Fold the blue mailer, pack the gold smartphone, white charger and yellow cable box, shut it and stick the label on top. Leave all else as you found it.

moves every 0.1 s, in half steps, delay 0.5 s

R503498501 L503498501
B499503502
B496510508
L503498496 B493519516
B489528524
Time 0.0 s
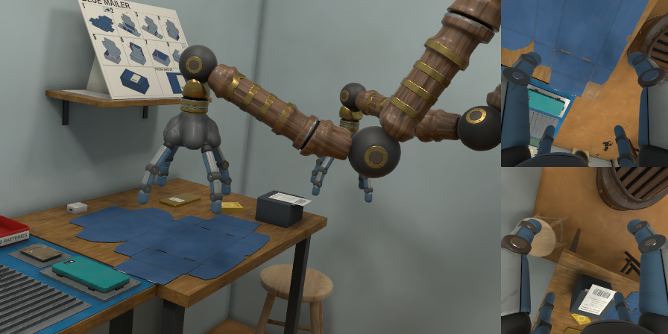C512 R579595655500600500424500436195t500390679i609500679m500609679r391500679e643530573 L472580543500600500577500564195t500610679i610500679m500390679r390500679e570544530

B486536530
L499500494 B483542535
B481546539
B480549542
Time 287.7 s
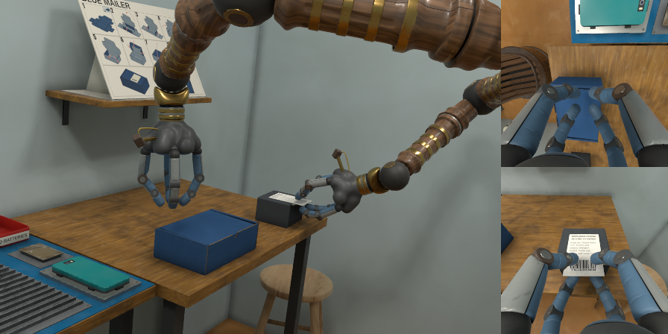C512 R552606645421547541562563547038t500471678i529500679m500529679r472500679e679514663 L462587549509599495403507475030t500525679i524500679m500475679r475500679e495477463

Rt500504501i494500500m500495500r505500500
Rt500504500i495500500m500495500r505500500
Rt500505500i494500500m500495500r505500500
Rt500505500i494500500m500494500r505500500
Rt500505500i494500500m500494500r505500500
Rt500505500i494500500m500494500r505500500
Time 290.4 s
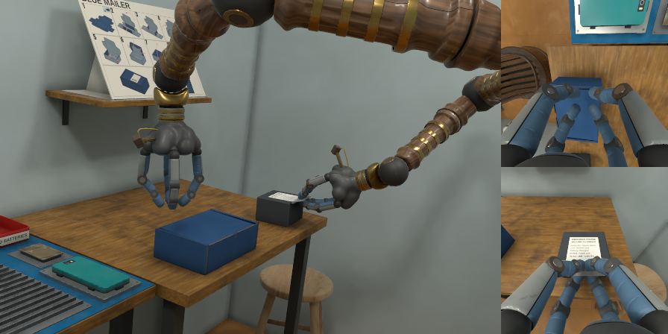C512 R551603645422547540562563547002t500490677i511501678m499512679r488502679e678511664 L462587549509599494403507475030t500525679i524500679m500475679r475500679e495477463

R487474505e488484502
R489472504t500503498i492499496m500490494r510500494e490480503
R492466502e490474503
R492460498e490472503
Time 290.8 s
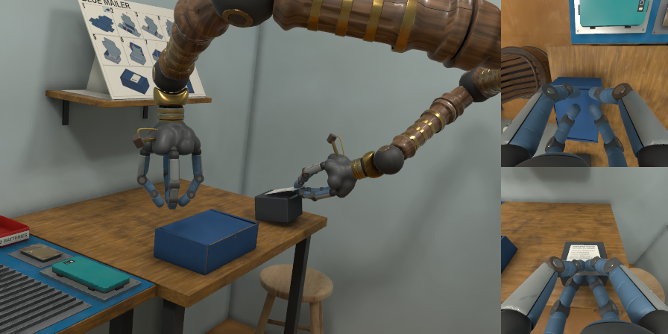C512 R547595647422547541562563547001t500490677i510501677m499512679r488501678e676504666 L462587549509599495403507475030t500525679i524500679m500475679r475500679e495477463

R486462483m501490494
R478468464
R459482440500502500500
R446496420
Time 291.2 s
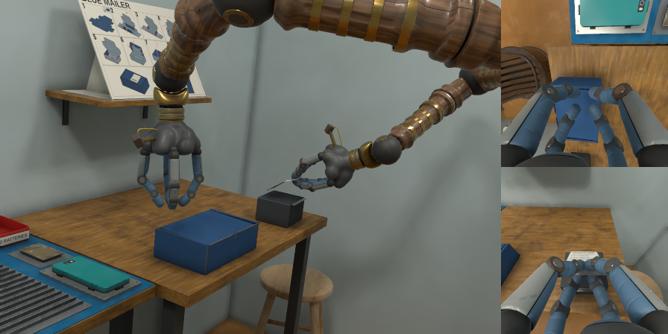C512 R544589648421547541562563547002t500490677i510501677m499512679r488501678e674499666 L462587549509599495403507475030t500525679i524500679m500475679r475500679e495477463

R440502410502502499500t500505497i490500494m500488493r511500493
R442502409t500504498i491500495m500490494r510500494
R442502406500502500500e396554474
R443500408
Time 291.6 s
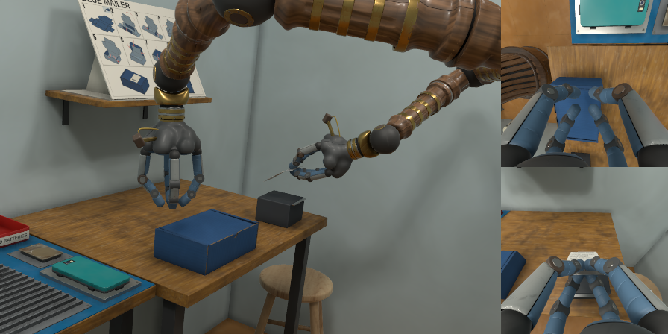C512 R541581645421547540562563547002t500490677i511500678m499511679r489500678e670494667 L462587549509599495403507475030t500525679i524500679m500475679r475500679e495477463

R443502411501502502500
R441502412501502502500
R442502409500502500500m501489494
R442502409500502500500m501490494
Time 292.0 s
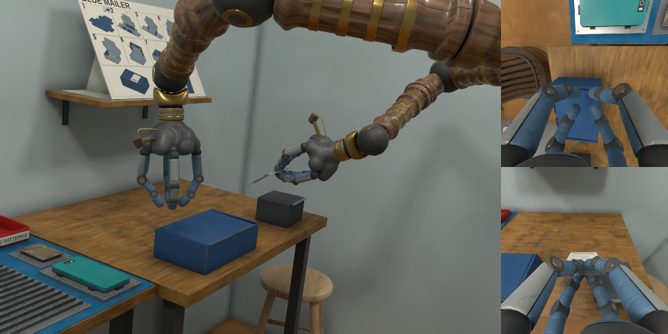C512 R528581627422547542563562547002t500490677i511500677m499511679r488500678e648502665 L462587549509599494403507475030t500525679i524500679m500475679r475500679e495477463

R443502411500502500500
R443502411500502500500
R444502412
R447502415m500489494r510501494
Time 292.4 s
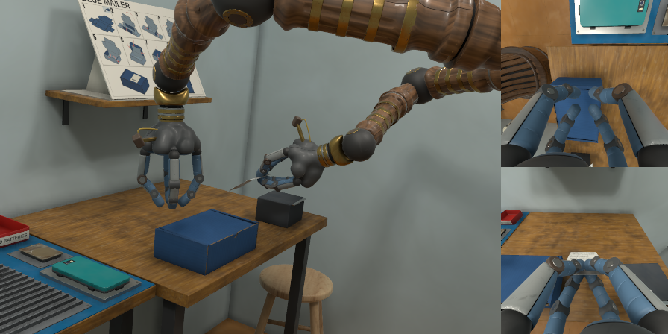C512 R515582608423547543563563546002t500490677i511500677m499511679r488500678e626512656 L462587549509599495403507475030t500525679i524500679m500475679r475500679e495477463

R458500434501502502500r510501495
R473500456r510501494
R487498477m501490494r510501495
hold
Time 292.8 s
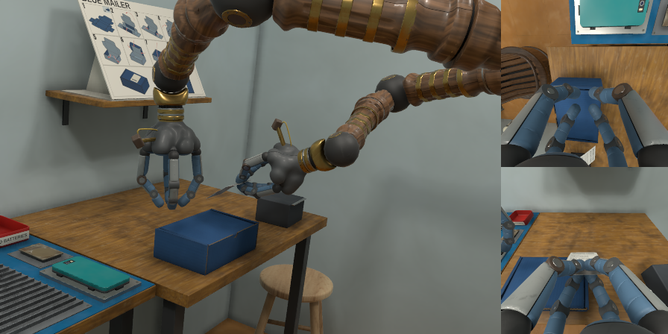C512 R501583588424547544564562545002t500490677i511500677m499511679r488500678e605519643 L462587548509599495403507475030t500525679i524500679m500475679r475500679e495477463

R505498502498498501500
hold
hold
hold
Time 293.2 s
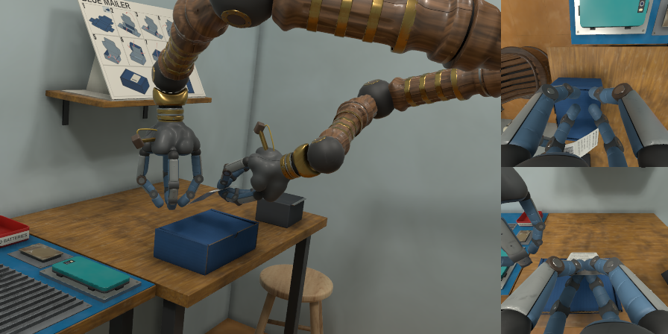C512 R491583573424547546565562544002t500489677i511500677m499511679r488500678e591523630 L462587548509599495403507475030t500525679i524500679m500475679r475500679e495477463

hold
hold
R502498503
hold
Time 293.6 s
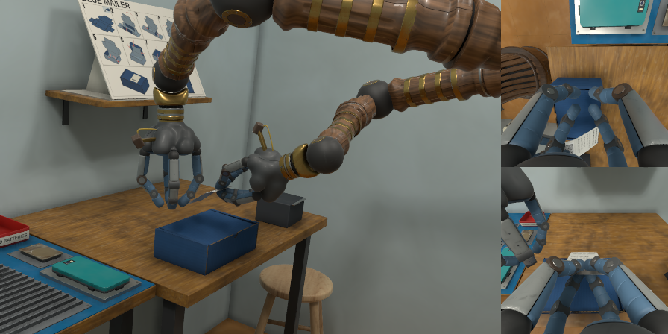C512 R491583572424547545564563544002t500489677i511500678m500511679r489500679e591523630 L462587548509599495403507475030t500525679i524500679m500475679r475500679e495477463

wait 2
R504506500
R504514500
R504522500e503520494 L504498502
R504528500e505524493 L508500509499500498500
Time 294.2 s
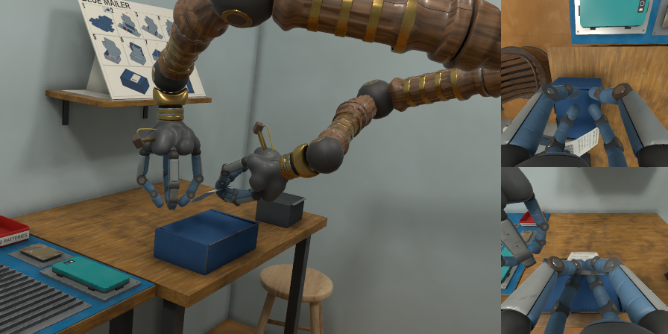C512 R491583573424547545564563544002t500489677i511500678m500511679r489500679e591523630 L462587548509599495403507475030t500525679i524500679m500475679r475500679e495477463

R510530497502500503500r510502494 L519506530498500497500
R513528495503500505500 L531512551497500495500e507524565
R517528493504500507500 L542516570494500494500e513532584
R518528492504500507500r510499494 L548520581493500492500e520542592
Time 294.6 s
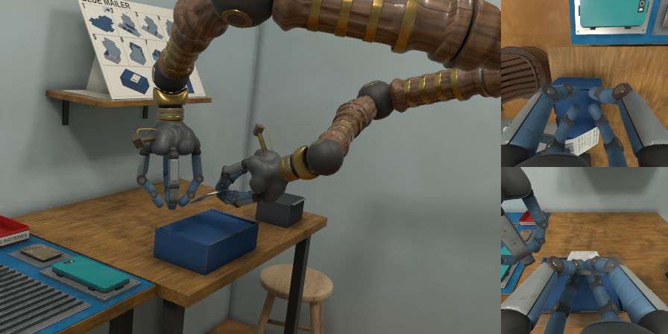C512 R491585573424547545564563544002t500489677i511500678m500511679r489500679e591523630 L462587548509599495403507475030t500525679i524500679m500475679r475500679e495477463

R516530491504500507500 L549526583495500491500e525548596
R514530492504500507500t500499500i499500499m500497498r503499498 L546530577497500495500e526548591
R512524493503500505500t500502499i494500497m500492496r507500496 L540536562e525548573
R507514496502500503500t500504498i491500495m500489494r510500494 L530540545500500500500e523546556
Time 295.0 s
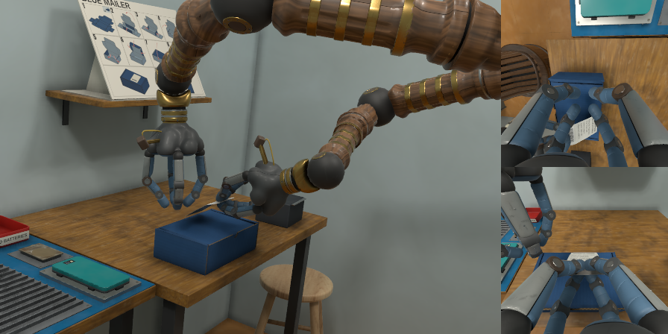C512 R493592572423545545563563545002t500490677i511500678m500512679r489501679e592528628 L466589555512599493404510475030t500525679i524500679m500475679r475500679e496479470

L518536524e517536539
R503502498 L509528508
L500514500
Rt500505497m500489494r511500494 L503514498
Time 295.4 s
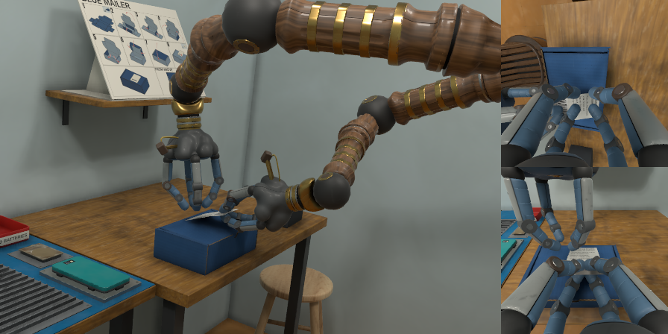C512 R496599570421539547560565547003t500489677i511500678m500512679r488500678e592534625 L476595572517598489404514474030t500525679i524500679m500475679r475500679e501487489

R500498500t500506497i489500494m500487493r512500493 L503516498506500510500
R498498501t500507496i488500493m500486492r514500492 L506520499511500519500t500504502
R497498502t500506497i489500494m500488493r512500493 L508522498515500522500t500506503r497503502
R497500502t500505497i491500495m500490494r510500494 L508522498514502520500t500507503r496504503e490482474
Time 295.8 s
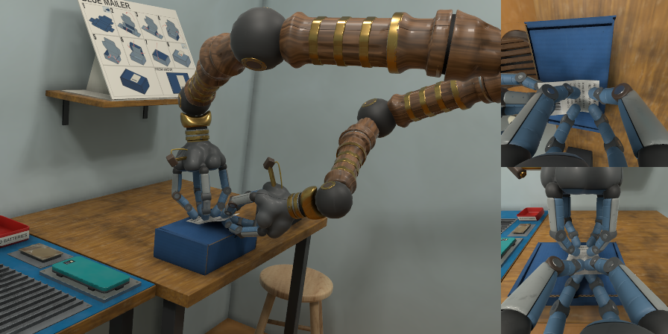C512 R496601570420538547559566547003t500489677i511500678m500511679r489500678e592535624 L479602579518598489404514474028t500523678i524500679m500475679r476500678e504493496

R498500504 L505522497509502511500t500508504e496494489
R498500504 Lt500508504i504498502r494503504
Lt500508504i505497502m500495503r493502504
Rt500506497i490501494m500489494r511501494 Li506497503m501494504r492502504
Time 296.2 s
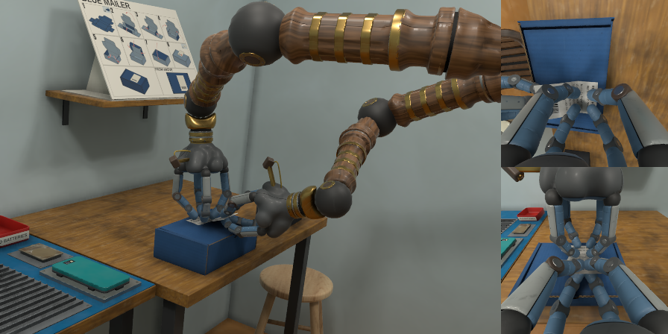C512 R496600570420538547559565547002t500489677i511500678m500511679r489500678e592535624 L479603579509599493404507474025t500521677i524500679m500476679r478498677e502491492

Rt500505497i492500495m500491495r509500495 Lt500509505i507497503m500493504r491502504
R499498503t500502499i497500498m500497498r503500498 Lt500510505i507496503m500492504r490502504
Rt500499500i501500500m500501500r499500500 Li508496503m501491504
R501496502t500498500i501500500m500501500r499500500 Lt500511505i508496504r489502505
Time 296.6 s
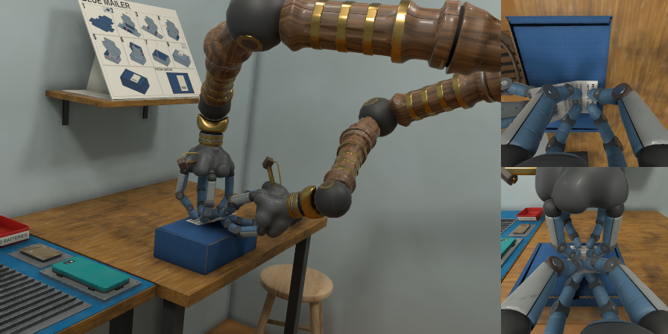C512 R496600570420538547559565547002t500489678i511499678m500510678r489500678e592535624 L480603579499600500403499475023t500522677i521502677m500479677r479500677e501486489

R503496498t500498500i502500500m500502500r498500500 Lt500512505i509496504m501490505
R510496494t500498500i502500500m501503500 Lm500490505r488502505
R517496490t500495500i505500500m501508499r494499499 Lt500513506i509496504m500489505
R528496484t500493501i508500501m502510499r492499499 Li509496504r488502505
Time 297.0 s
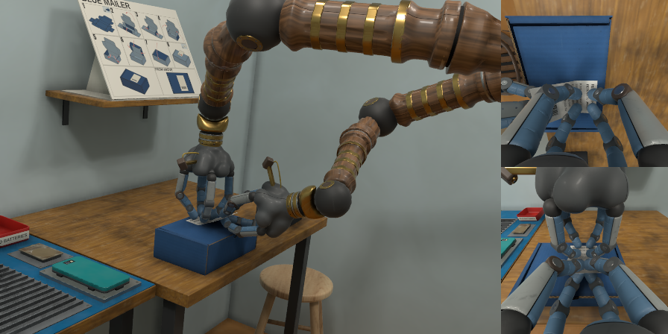C512 R496600570420538547559565547003t500488678i511499678m500511678r488500678e592535624 L480603579499600500403499475023t500522678i522501677m500479677r478500678e501486488

R536496478t500494501m503509499r493499498 Lt500513506i510497504m499488505r487502505
R547494469498500497500t500496501m503507500r496498498
R554490462495498491500 L504524495t500512504
R563478457490498483500m500501501 Li502502502m496494503
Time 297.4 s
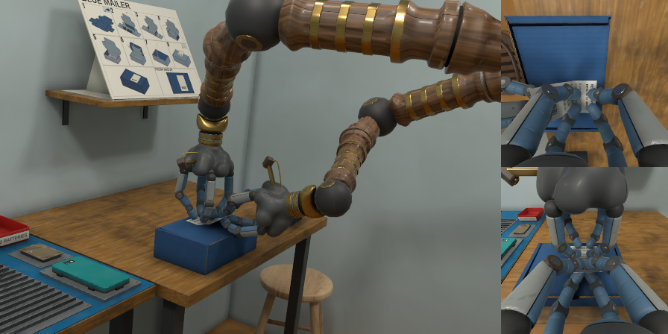C512 R496600570420538547559565547009t500486678i514499678m498514679r484501679e592535624 L479603579499600500403499475025t500522678i523500678m501478678r478500678e501485488

R568470454485498478500m499498500r505498496 L502526492i500503501m495497502r493499503
R560474459486498480500m499497500r507498496 L513526486t500508503i498504501m495498502r494498503
R539482476491500484500m499497500r505499498 L525526479t500507503i498504500m495499501r495497503
R518490487 L534526471t500504502i498503499m497500500r497495502
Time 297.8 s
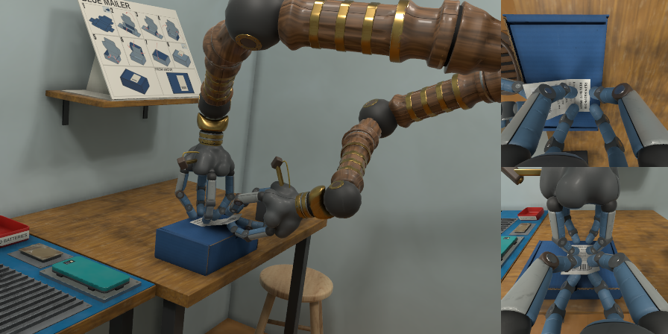C512 R502599567421538548560565547025t500479679i521499679m501524678r474501680e593536624 L480603580500600500403499475035t500526680i530496680m503472680r473502680e501485488

Rr502500500 L543526466t500501501i498502498r500494501e497502490
Rr501501501 L546526467t500499500i497500498m501501499r503494500
L547524469t500497500m502503499r504493500
Rr500501501 L540520473t500495499m502504498r506492499
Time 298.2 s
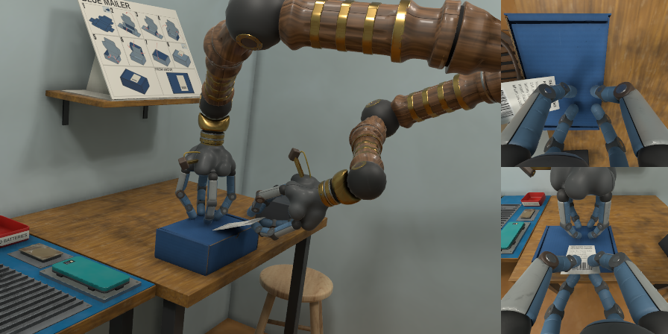C512 R516595559426552543568560542026t500478679i522499679m501524679r476499677e595536626 L481603579499600501403499475039t500530680i529498681m500471681r470504680e500485488

Rr500501501 L532512480t500495499i499500500m502503498r505491499
Rr500501501 L518500487t500495499r504493499
L503488498t500495499r503496499e501504502
Rr500500501 L479484512t500497499r502501499e503508514
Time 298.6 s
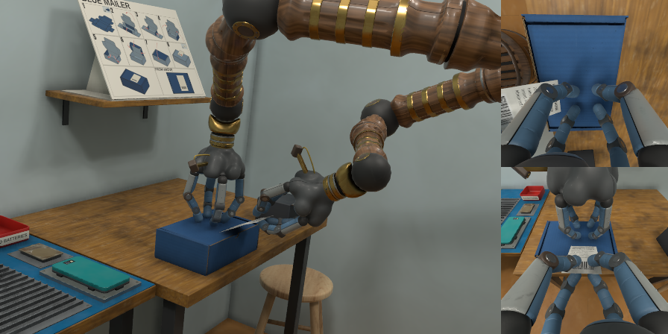C512 R518594557428556542570559541025t500478679i522499679m500522679r479499677e595536626 L487603575497600502403498475042t500533682i526501679m497471681r468506681e499480484

L461488524t500499499r501504499e506520522
Rr499500501 L452496529t500500499r500504499e507530528
Rr499500500 L452504529r499503500
L467512519
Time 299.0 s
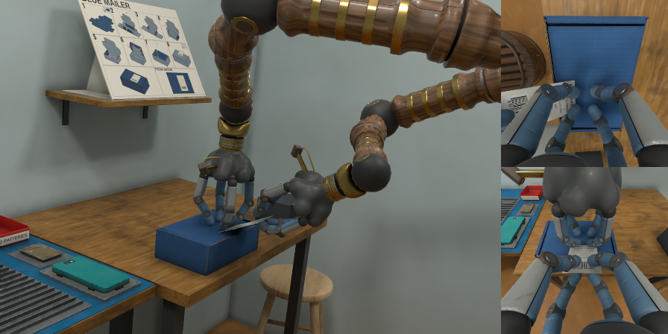C512 R518594557428556542570559541025t500478679i522499679m500522679r479500678e595536626 L492603571498600500403498475033t500527680i525500679m500475679r474496680e499479481

L488522507
L498518501
L502520499t500502501
Lr498502501
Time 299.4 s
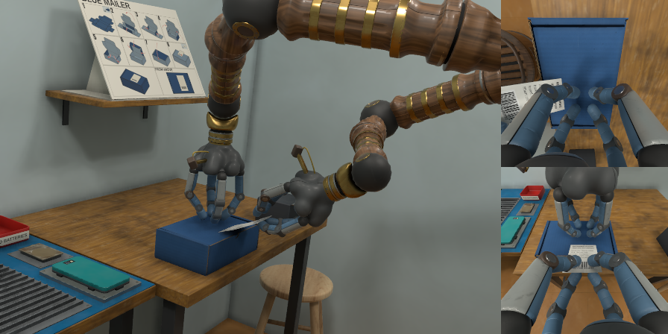C512 R518594557428556542570559541025t500478679i522499679m500522679r478500679e595536626 L485601576500600500403500475030t500525679i525500679m500475679r476499679e500481485

Rr500499499 Lt500503502
hold
Lt500504502i499500500r497503502
Lm500501500
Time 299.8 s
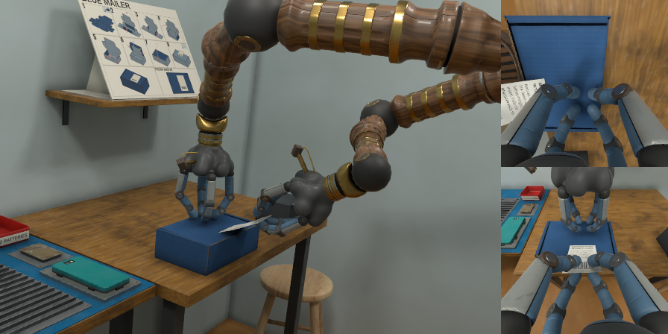C512 R518594557428556542570559541025t500478679i522499679m500522679r478500679e595536626 L480603579500600500403500475028t500523678i525500679m500475679r477498678e500486488

Lt500505502r497504502
R500500500 Lm500501501r496504503
Rr500500501 Lt500505503
Lt500505503i499499500m500500501
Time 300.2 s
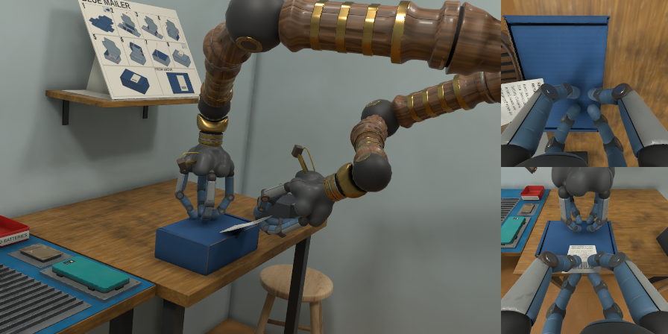C512 R518594557428556542570559541025t500478679i522499679m500522679r478500678e595536626 L479603579499600500403499475028t500523678i525500679m500475679r477498678e501486488

R500500500r500501501 Lt500505503r495504503
Lr494504503
Lt500506503
Lm500499500r493504503
Rt500503500i497501500m500497500r501500499
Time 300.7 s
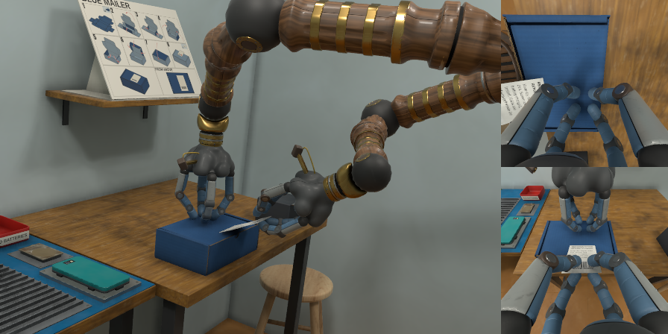C512 R518594557428556542570559541025t500478679i522499679m500522679r478499678e595536626 L480603579499600500403499475028t500524678i525501679m500476679r477499678e501486488

R498502501501500502500t500505500i495501500m500495500 L502514496498500497500m499498500
R498502501503500505500t500505500i495500500m500495500 L502506496497500495500t500507503i501500500r492505503
R497504502505500509500t500505500i494500500m500495500 L504492495495500491500m500499500
R497504502507502512500t500505500i494500500m500495500 L504474495493500488500t500507503e505502513
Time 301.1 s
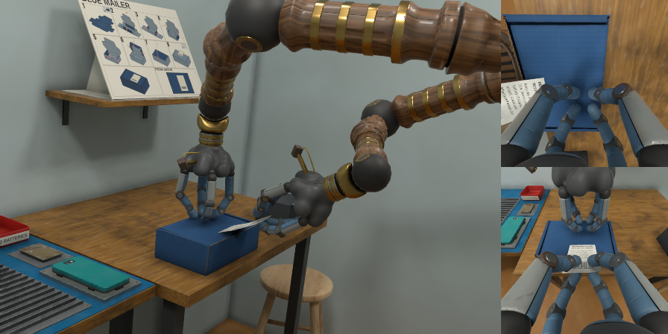C512 R518594557428556542570559541025t500478679i522499679m500522679r477500679e595536626 L480603579499600500403499475028t500524678i524500679m500476679r477499678e500486488

R498502501506502510500t500505500m500495500 L505456497491500484500t500503502m500501500r496500501e507500521
R502500499504500507500t500502499i497500498m500497498r503500499 L504444500489500481500t500496499r503497499e511504528
Rt500503497i493500495m500493495r508500496 L503454498490500483500t500495498r505496498
Rt500506495i488500492m500489493r513500494 L503466501491500489500t500495498r505497498
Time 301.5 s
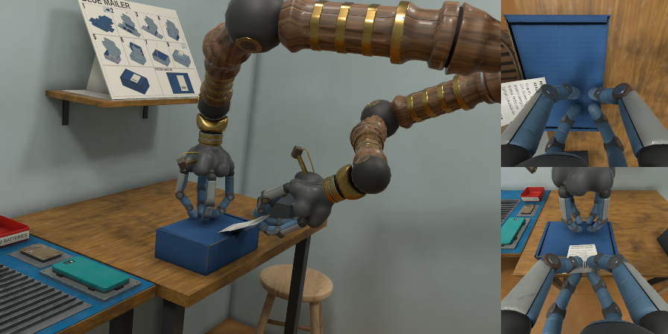C512 R517594557428554543569559542017t500482679i518500679m500519679r479500679e594536625 L480603579501600499403500475030t500524678i524500679m500475679r476501679e501486488

Rt500507495i488500492m500489493r512500493 L502484499494500494500
Rt500504497i491500494m501492495r506500497 Lt500499499
R502498499
R502494499501500502500t500503498i494500496m501496497r502500499 L502498499
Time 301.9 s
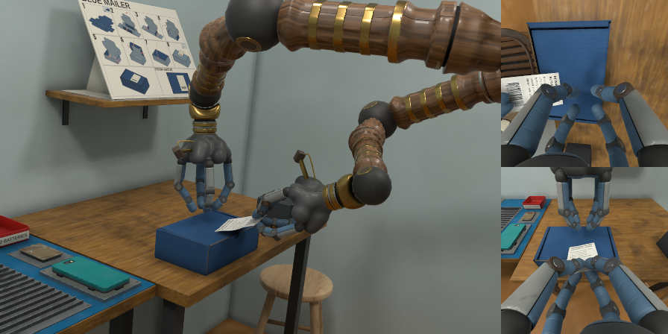C512 R516595558424547545565562544007t500487679i513500679m500514679r479500678e593537624 L480595578512599493404510475035t500530681i525500679m500475679r470503681e501485491

R500486500503500505500
R500480500505500509500
R501482502504500507500t500503499
R501488502503500505500
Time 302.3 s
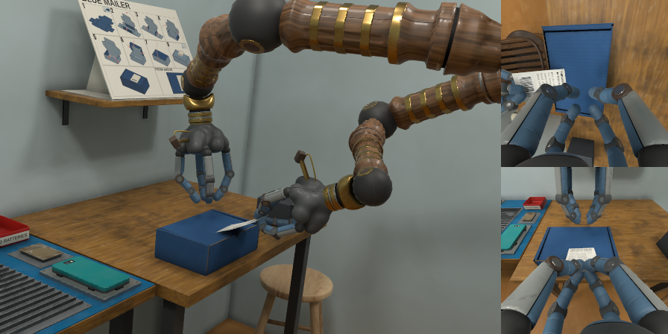C512 R516595558424547545565563544002t500489676i511500677m499511676r487500675e593537624 L481591578518598489404515474030t500525679i525500679m500475679r475500679e502486493

R500492500m501495498
hold
hold
R503500498
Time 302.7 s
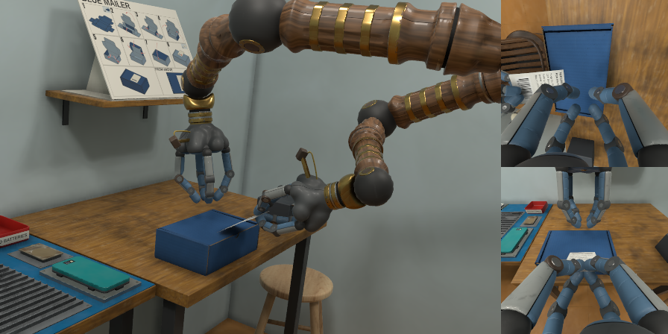C512 R516592558422543546562564545003t500489676i511500676m499511676r486500675e592536623 L481591578518598489404514474030t500525679i525500679m500475679r475500679e502486493

hold
hold
L503498501
R503500498
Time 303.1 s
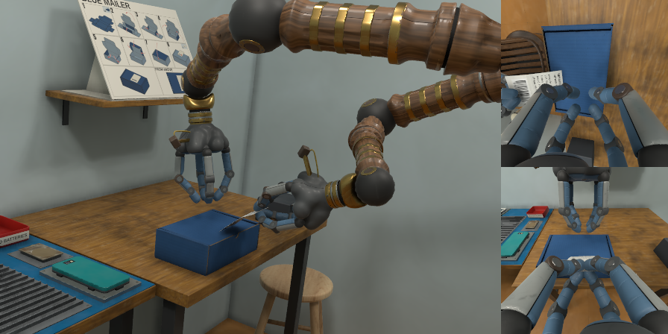C512 R515590558422541546561565546003t500489677i511500677m499511676r486500675e592535623 L480591578518598489404514474030t500525679i525500679m500475679r475500679e502486493

L504498500
hold
R502498499
hold
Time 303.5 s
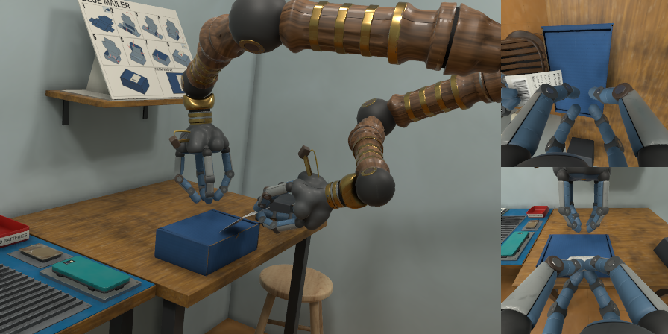C512 R516591558422541547561565546002t500489677i511500677m499511676r486500675e592535623 L480591578518598489404514474030t500525679i525500679m500475679r475500679e502486493

R500496500
R498492501499500498500
R498486504497500495500
R494482506494500490500
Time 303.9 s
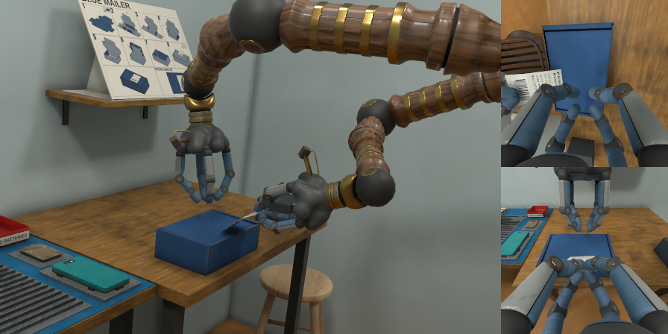C512 R516591558422541546561565546002t500489677i511500677m499511676r486500675e592535623 L481591579518598489404514474030t500525679i525500679m500475679r475500679e503486494

R491478505494500490500
R491476505495500491500
R491478505497500495500e507494512
R491478508
R492482507
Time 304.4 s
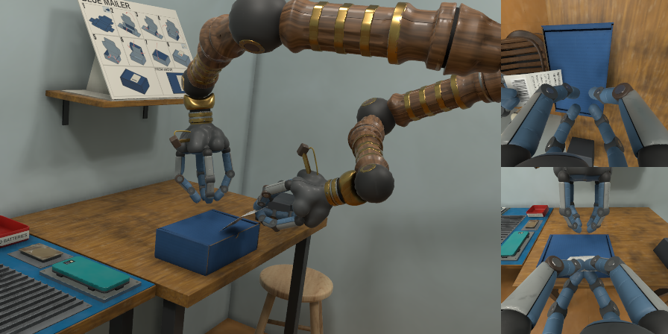C512 R515589558422543546562564545002t500489677i511500677m499511676r486500675e592534624 L481591579518598489404514474030t500525679i525500679m500475679r475500679e503486494

R495486503
R498492501
hold
hold
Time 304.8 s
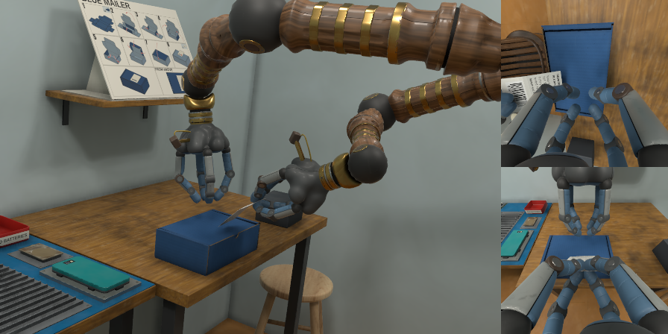C512 R513585560426550544566561543002t500489677i511500677m499511676r486500675e593532626 L481591579518598489404514474030t500525679i525500679m500475679r475500679e503486494

hold
R495506503503500505500
R489514509506502510500
R478522515509504516500
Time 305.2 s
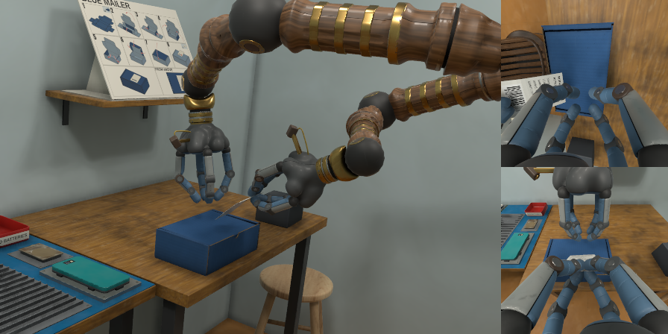C512 R511582561425550544566561543002t500489677i511500677m499511676r486500675e593530627 L481591579518598489404514474030t500525679i525500679m500475679r475500679e503486494

R468528520513506518500
R464524522512504516500t500503498i492500496m501494497
R464520522506502510500
R466516521503500505500t500504497i491500495m501493496r504500498
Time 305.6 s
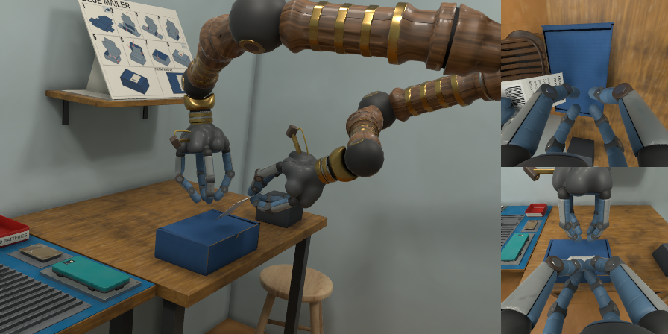C512 R511583561425548545566562543002t500489677i511500677m499511676r486500675e593530627 L481591579518598489404514474030t500525679i525500679m500475679r475500679e503486494

R471516518t500505497i490500494m501492495r506500497
R484516512t500506496i489500493m501491494
R493516504t500506497
R502518499t500504498i491500495m501493496r504500498 L502504499
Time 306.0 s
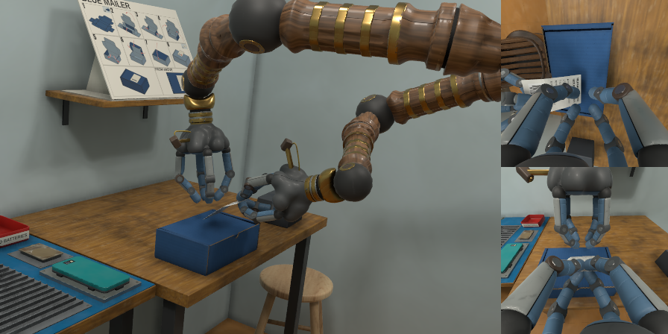C512 R504588566422535551559566546002t500489677i511500677m499511676r486500675e591533624 L481591579518598489404514474030t500525679i525500679m500475679r475500679e503486494

R507522496499500498500t500503499i494500497m501496498r502500499 L502512499
R510524494497500495500 L503532498
R510524494497500495500 L503550498e508538518
R510520497497500495500m501495497 L503548498e509534520
